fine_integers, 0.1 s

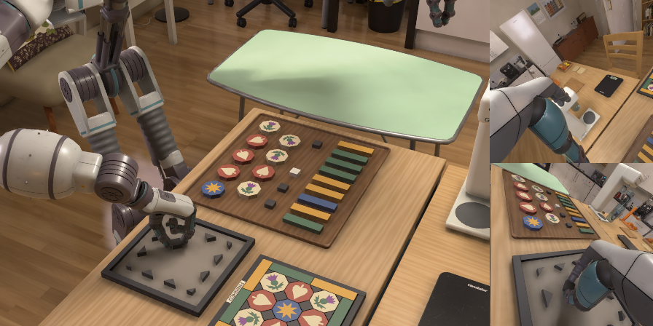R 569 -249 32, 0 -1 -100, 43 90 -1, 8, tips 22 38 153, 23 78 155, 9 55 79. L 740 325 499, 0 0 -100, -100 0 0, 119, tips 22 14 152, 30 -130 154, 6 -130 154. Camera 1594 -889 1135, -62 52 -59, 65 76 -1
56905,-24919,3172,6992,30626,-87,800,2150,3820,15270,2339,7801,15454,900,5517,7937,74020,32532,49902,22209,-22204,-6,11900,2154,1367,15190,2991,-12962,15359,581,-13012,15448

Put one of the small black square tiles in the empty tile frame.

56915,-24923,3131,6992,30626,-85,1268,2133,3493,15267,2240,8102,15438,899,5472,7947,74033,32527,49906,22206,-22205,-9,11900,2154,1367,15190,2991,-12962,15359,581,-13012,15448
